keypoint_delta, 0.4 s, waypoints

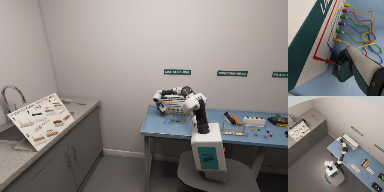R 177 708 1449, -25 80 55, 89 41 -20, 0, tips 18 37 107, 19 54 108, 6 45 63, -10 43 57, -22 42 52. Base. Camera 746, 0 34 94, 100 0 0

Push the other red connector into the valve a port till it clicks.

R499500498494497501507503498t499495500i499510500m500500507r500497509l501497508 B500500500
